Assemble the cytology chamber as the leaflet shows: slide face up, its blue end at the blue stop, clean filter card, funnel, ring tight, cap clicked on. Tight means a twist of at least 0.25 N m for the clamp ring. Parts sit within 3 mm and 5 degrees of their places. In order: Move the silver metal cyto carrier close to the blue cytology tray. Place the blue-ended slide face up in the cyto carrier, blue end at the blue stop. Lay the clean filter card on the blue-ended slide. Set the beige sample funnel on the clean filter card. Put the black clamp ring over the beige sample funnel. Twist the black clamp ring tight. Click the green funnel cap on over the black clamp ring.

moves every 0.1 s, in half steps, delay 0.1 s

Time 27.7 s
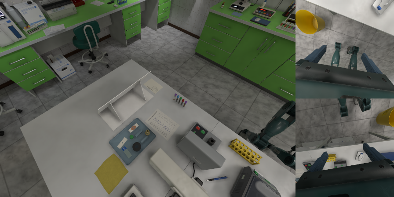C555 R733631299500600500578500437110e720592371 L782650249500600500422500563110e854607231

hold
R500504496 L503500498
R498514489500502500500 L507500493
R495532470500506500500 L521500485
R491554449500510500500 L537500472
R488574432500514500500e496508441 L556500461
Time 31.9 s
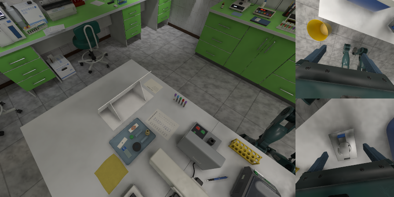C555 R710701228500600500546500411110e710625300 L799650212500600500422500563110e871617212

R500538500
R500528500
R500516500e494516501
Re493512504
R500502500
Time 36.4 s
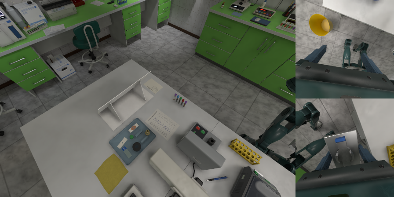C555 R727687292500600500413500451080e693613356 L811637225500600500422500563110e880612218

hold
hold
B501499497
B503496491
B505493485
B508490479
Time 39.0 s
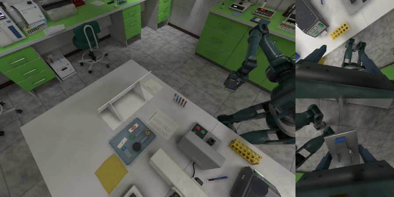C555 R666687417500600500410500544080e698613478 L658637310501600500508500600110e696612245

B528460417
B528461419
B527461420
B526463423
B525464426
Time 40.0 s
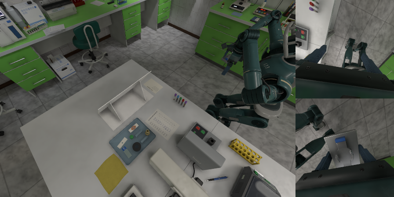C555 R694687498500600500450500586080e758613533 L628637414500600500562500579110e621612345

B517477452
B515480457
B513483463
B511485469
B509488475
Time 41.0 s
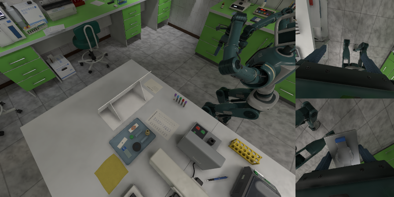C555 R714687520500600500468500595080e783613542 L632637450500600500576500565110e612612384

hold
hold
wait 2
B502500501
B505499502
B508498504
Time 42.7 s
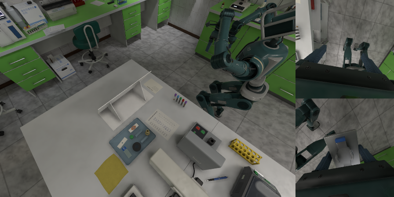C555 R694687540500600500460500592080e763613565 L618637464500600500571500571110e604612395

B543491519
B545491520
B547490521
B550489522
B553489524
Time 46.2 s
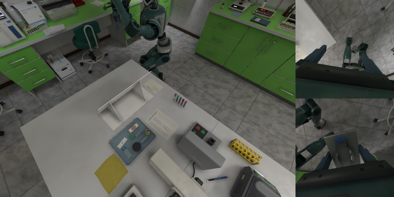C555 R435687642500600500407500538080e469613708 L435637534500600500501500600110e474612475

B563487528
B561487527
B560488526
B558488526
B555489525
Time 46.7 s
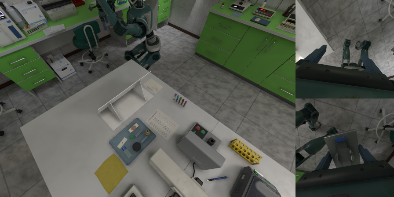C555 R397687640501600500404500528080e423613709 L407637533500600500491500600110e452612478

B552489524
B550490522
B548490521
B545490520
B542491519
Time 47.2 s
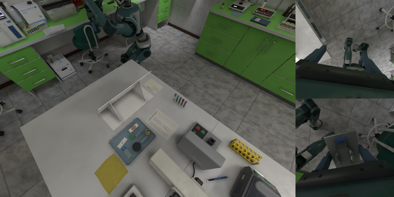C555 R366687635501600500402500520080e385613705 L385637529500600500482500598110e434612478

B540492518
B537492516
B534492515
B530493514
B527494512
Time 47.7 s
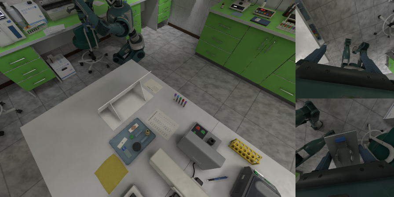C555 R343687629501600500401500513080e357613701 L369637525500600500476500597110e421612477

B525495511
B522495510
B518496508
B515497506
B512498505
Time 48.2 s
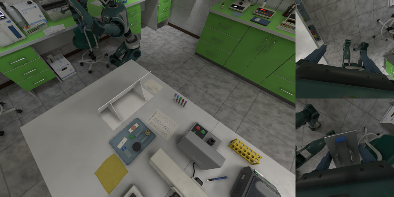C555 R330687625501600500400500510080e340613697 L360637522500600500473500596110e413612476

B508498504
B505499502
hold
hold
hold
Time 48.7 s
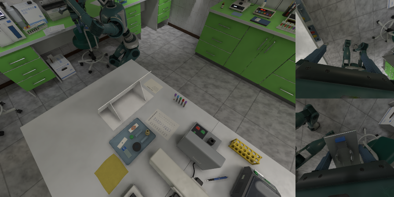C555 R327687624500600500400500509080e335613696 L358637521500600500472500596110e410612476

hold
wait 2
B503500501
B507501503
B511502504
B516503506
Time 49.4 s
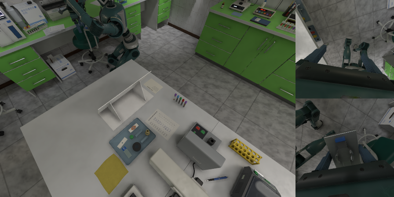C555 R326687623500600500400500509080e334613695 L357637521500600500471500596110e410612475

B520503508
B525503510
B529504511
B533505513
B537506515
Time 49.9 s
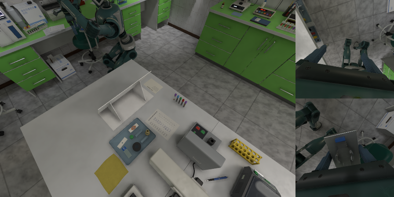C555 R314687615500600500400500505080e320613688 L349637514500600500468500595110e403612470

B541506516
B544507517
B548507519
B551508521
B555509522
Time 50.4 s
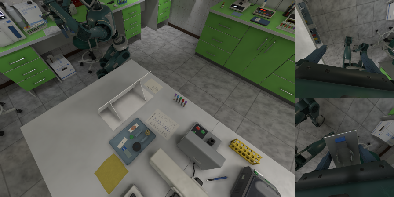C555 R293687599500600500400500499080e294613671 L334637499500600500462500593110e391612459

B558509522
B560510523
B563510525
B565511526
B567511527
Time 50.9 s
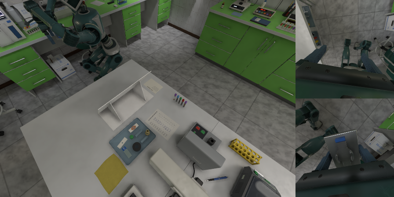C555 R265687573500600500400500490080e260613645 L315637478500600500454500589110e375612443

B569511527
B571511528
B572512528
B573512529
B574513529
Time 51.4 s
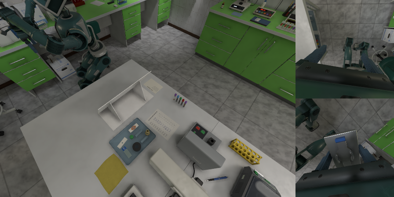C555 R235687540500600500402500480080e223613611 L294637450500600500445500584110e357612421

B575513530
B575512530
B574512529
B574512529
B574512529
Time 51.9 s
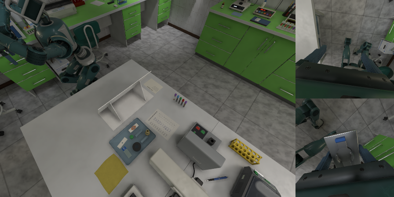C555 R207687501500600500405500469080e187613570 L276637418500600500436500577110e342612397

B573512529
B572512528
B570512528
B569511527
B567511526
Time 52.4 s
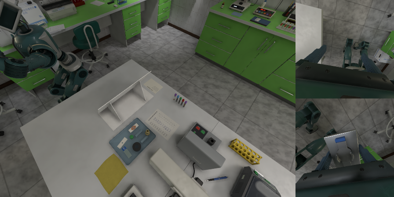C555 R184687460500600500409500459080e156613527 L261637385500600500428500570110e329612371

B565511526
B562510525
B560509524
B557509522
B554509521
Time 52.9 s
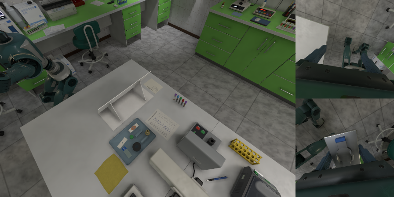C555 R166687418500600500413500450080e130613478 L251637352500600500422500562110e319612343

B551508520
B547507519
B544507517
B540506516
B536505514
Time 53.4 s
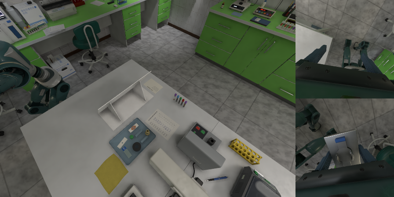C555 R156687389500600500417500444080e116613447 L245637329500600500417500556110e314612325

B532505513
B528504511
B524503509
B519503507
B515502506
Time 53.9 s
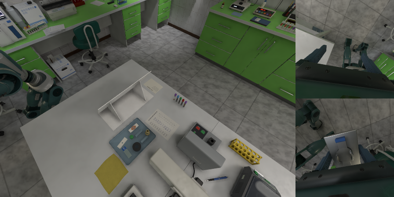C555 R151687372500600501420500441080e110613432 L243637316500600500415500553110e312612317

B510502504
B506501503
hold
hold
hold
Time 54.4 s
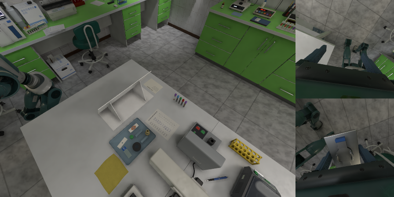C555 R150687366500600501420500439080e108613425 L243637311500600500414500552110e312612313

B501500501
B503499504
B506498509
B510496514
B514495520
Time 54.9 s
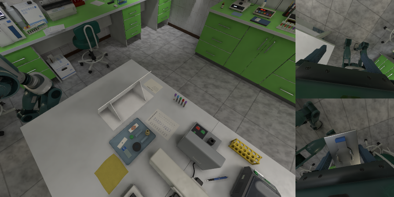C555 R150687365500600500421500438080e107613423 L243637311500600500414500551110e312612313

B518493525
B521492530
B524491535
B527490541
B531489545
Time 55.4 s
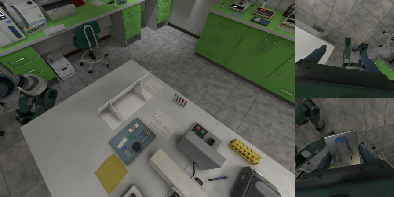C555 R147687350500600500428500431080e098613403 L245637305500600500409500542110e314612315

B534488549
B537487554
B540486558
B543485562
B546484565
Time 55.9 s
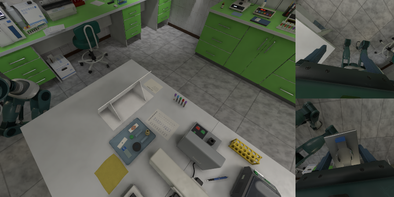C555 R146687317500600500444500417080e086613354 L251637295500600500402500521110e316612320

B548484569
B550484572
B552483575
B554482577
B556482580
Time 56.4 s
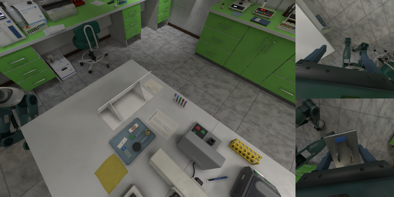C555 R154687277500600500469500405080e087613296 L262637284500600500400500494110e318612326

B557482582
B558481583
B559481584
B560481586
B560481587
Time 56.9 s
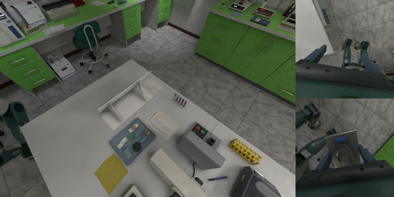C555 R177687236500600500499500400080e108613232 L277637276500600500407500464110e318612332

B560481587
B560481586
B561481586
B560481586
B559481585
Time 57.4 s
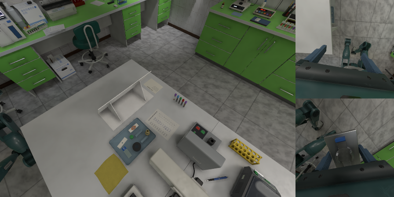C555 R209687205500600500529500404080e139613187 L293637272500600500421500438110e316612338

B558481583
B557482581
B555482580
B554482578
B552483575
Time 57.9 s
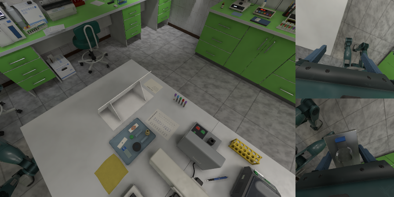C555 R251687184499600500557501418080e191613145 L311637274500600500444500417110e312612344

B550484571
B547484568
B545484565
B542485562
B540486558
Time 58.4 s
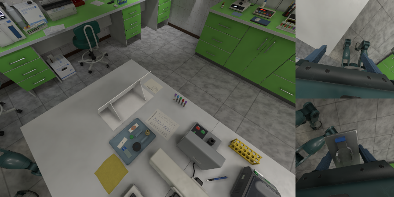C555 R291687178499600500577500436080e243613124 L325637280500600500468500405110e307612347

B537487553
B534488549
B530489544
B527490540
B524491535
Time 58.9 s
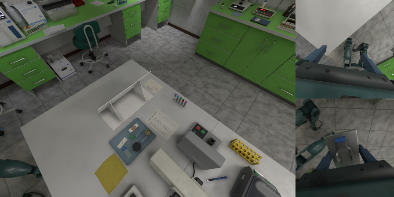C555 R323687180499600500588501453080e290613117 L334637287500600500489500401110e303612349

B521492530
B517494524
B513495519
B509496514
B506498509
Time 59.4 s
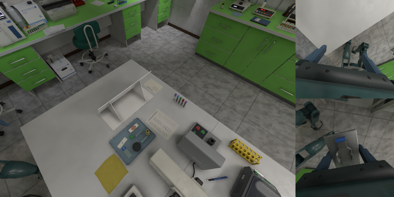C555 R336687183499600500592500461080e307613117 L338637291500600500498500400110e301612350

hold
hold
hold
hold
hold
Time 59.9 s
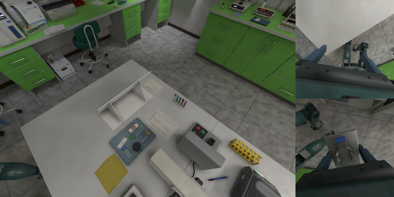C555 R338687184500600500593500463080e310613118 L338637292500600500500500400110e301612350

hold
B500499503
B500496509
B501493515
B501489522
B502486528
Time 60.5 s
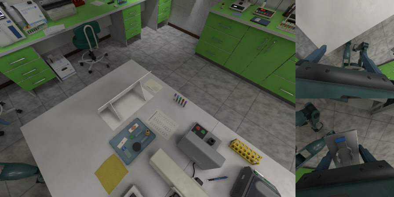C555 R340687185500600500594500465080e313613117 L337637292500600500502500400110e298612350

B502484534
B502482539
B503479545
B503476550
B504474555
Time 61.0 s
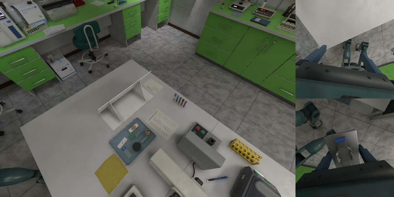C555 R347687187500600500598500478080e329613117 L329637293500600500515500401110e283612345

B504472560
B505470565
B505468569
B505466572
B505465575
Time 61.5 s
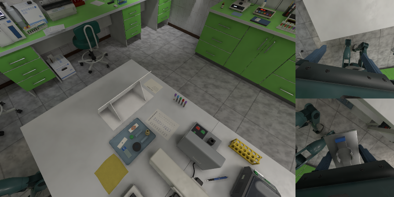C555 R358687194500600500600500501080e357613121 L316637293500600500538500407110e260612333

B506464578
B506463580
B506462582
B507461583
B507461584
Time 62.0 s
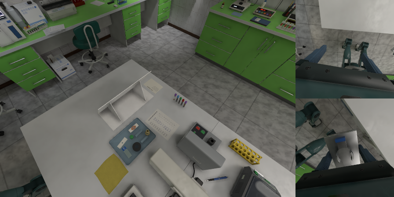C555 R370687207500600500594500533080e395613140 L299637288500600500566500425110e230612304

B507460584
B506461584
B506461584
B506462583
B507462581
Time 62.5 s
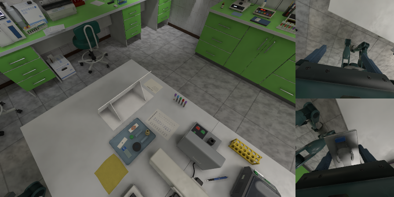C555 R377687223500600499579500561080e422613168 L284637277500600500586500449110e214612271

B506463579
B506464577
B505466574
B505467570
B505469566
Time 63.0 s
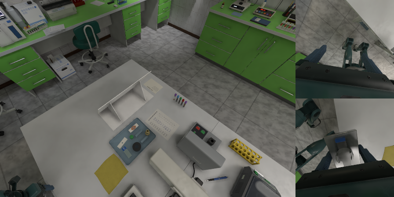C555 R379687238500600499560500580080e435613192 L275637266500600500596500473110e209612245

B504471562
B504473558
B503475553
B503477548
B503480542
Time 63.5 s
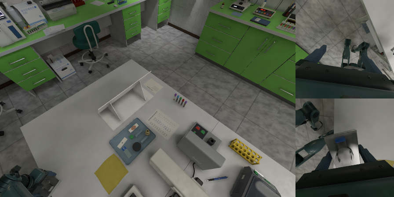C555 R377687250500600499541500591080e443613219 L270637254500600500600500496110e210612219

B502483537
B502486531
B501489525
B501491518
B500494512
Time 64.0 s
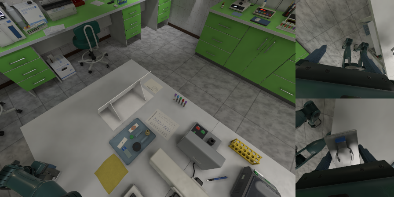C555 R375687257500600500528500596080e444613235 L268637247500600500600500509110e213612204

B500497506
hold
hold
hold
R505490504
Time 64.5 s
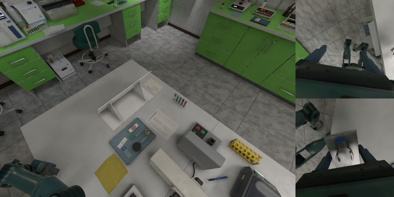C555 R375687258500600500526500597080e444613238 L268637245500600500599500511110e214612201

R513490513500498500500
R527490528500496500500
R541492543500496500500
R553492554502496499500
R559492560502494499500e531540485
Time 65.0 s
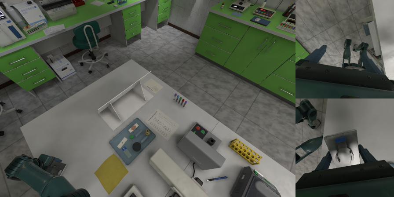C555 R382687265500600499523501597080e448616236 L268637245500600500599500511110e214612201

R562496561502492499500e528540487
R560506559500494500500e520528490
R557518557501494502500e511522495
R554528556503494501500e510532501
R553534554502494499500
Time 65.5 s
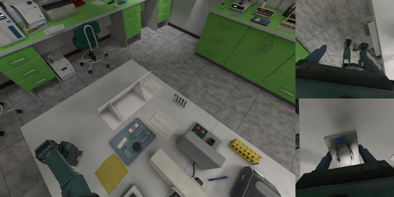C555 R398692282500600500517501599080e454625233 L268637245500600500599500511110e214612201

R549536552500494500500
R543534546500494500500
R536532539502496499500
R523530526
R510524513503498501500
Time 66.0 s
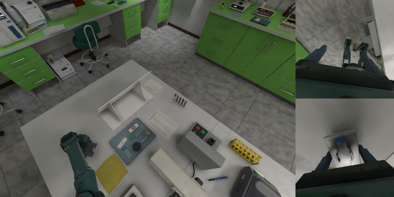C555 R411704294500600500513500599080e454632235 L268637245500600500599500511110e214612201

R500516504
R498506501
R497498499500500500500
R497492499
R497490499
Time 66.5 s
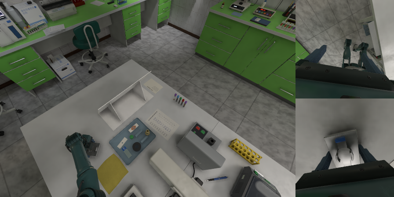C555 R412710295500600500512500599080e454635236 L268637245500600500599500511110e214612201

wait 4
R497486499
hold
hold
R499490498
hold
R499498498500500500520
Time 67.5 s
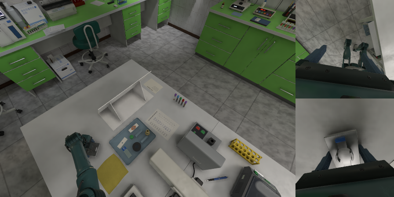C555 R411710295500600500512500599080e454635236 L268637245500600500599500511110e214612201

hold
hold
hold
hold
hold
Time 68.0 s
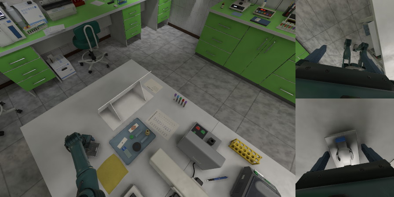C555 R411709295500600500512500599100e454635236 L268637245500600500599500511110e214612201

hold
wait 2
R503502501
R503504501
hold
hold
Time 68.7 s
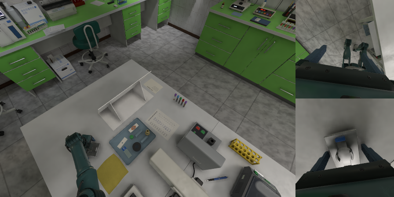C555 R411710295500600500512500599100e454635236 L268637245500600500599500511110e214612201

hold
R500492500
R500484500
R500468500
R500454500
R506440501500502500500e503478489
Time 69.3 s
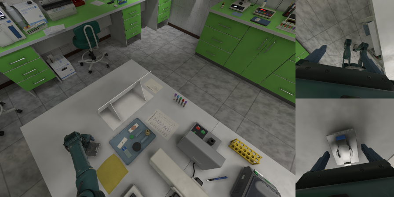C555 R411704295500600500512500599100e455633235 L268637245500600500599500511110e214612201

R512434504500504500510
R534432509499512498500
R557434516499522498500
R578436522500528500500
R590438524500532500500
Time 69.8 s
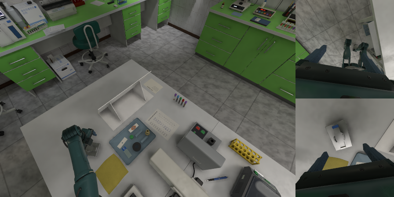C555 R420687297500600500523500597110e456630232 L268637245500600500599500511110e214612201

R600448525499536498500
R604460527499538498500e498486497
R608476529499540498500
R606488530502540499500
R588498523502532499500
